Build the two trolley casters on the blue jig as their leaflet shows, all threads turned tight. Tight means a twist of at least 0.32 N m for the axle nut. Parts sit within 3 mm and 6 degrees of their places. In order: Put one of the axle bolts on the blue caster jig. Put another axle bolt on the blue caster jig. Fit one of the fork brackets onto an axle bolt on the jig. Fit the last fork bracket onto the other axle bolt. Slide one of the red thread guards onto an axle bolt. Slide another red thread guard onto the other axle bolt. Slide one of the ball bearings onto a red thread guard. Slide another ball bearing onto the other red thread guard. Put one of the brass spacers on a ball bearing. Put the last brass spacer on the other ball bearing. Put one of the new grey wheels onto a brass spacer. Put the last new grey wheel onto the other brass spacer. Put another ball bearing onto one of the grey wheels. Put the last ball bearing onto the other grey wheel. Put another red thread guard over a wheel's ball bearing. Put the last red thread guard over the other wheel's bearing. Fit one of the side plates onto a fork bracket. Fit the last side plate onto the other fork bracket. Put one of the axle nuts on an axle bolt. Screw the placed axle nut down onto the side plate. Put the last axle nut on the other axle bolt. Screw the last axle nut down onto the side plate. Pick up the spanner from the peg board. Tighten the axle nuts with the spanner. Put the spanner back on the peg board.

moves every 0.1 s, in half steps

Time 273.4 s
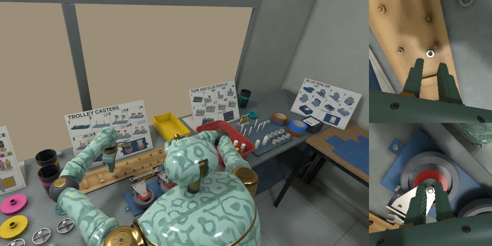C535 R508716426500600500484500401014e566672467 L433717440500600500507500400022e415669370

R500500500500610500500
R502500501500608500500
R503500499500608500500
R503500499500610500500
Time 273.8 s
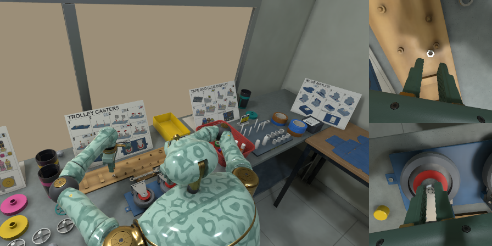C535 R508717426500600500416500445014e567663467 L433716440500600500507500400022e415669370

R500500500500610500500e499464497
R500500500500610500500
R501500498500608500500
R501500498500610500500
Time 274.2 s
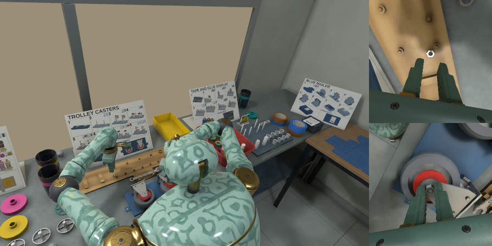C535 R508717426500600500403500525014e567655467 L433716440500600500507500400022e415669370

R500500500500610500500
R502500501499610502500
R503500499499608502500
R501500498499610502500
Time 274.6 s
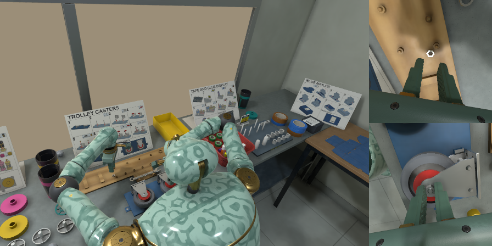C535 R508717426500600500454500589014e567646465 L433716440500600500507500400022e415669370

R500500500498608499500e498468490
R500500500498610499500
R500500500500606500500
R500500500502596501500
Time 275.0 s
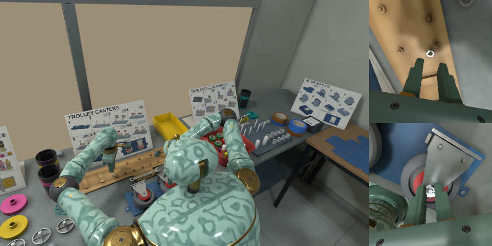C535 R508717426500600499533501594014e566638462 L433716440500600500507500400022e415669370

R500500500501584503500
R500500500499568502500
R502500501500556500500
R500498500500542500500
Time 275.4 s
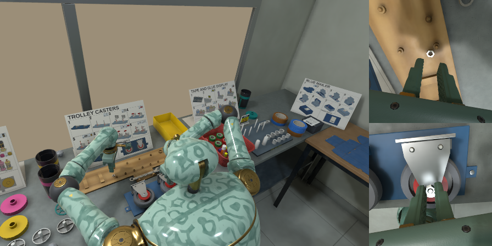C535 R508717426500600499577501563014e565632459 L433716440500600500507500400022e415669370

R501498498500530500500
R501500498500516500500
hold
hold
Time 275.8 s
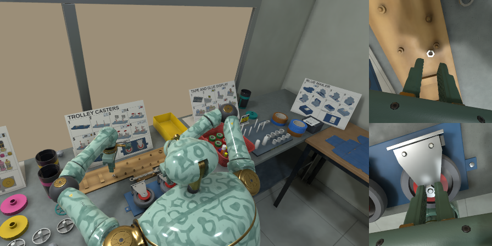C535 R508717426500600500586500552014e565631459 L433716440500600500507500400022e415669370

hold
hold
R500498500500500500510
R500498500500500500508
hold
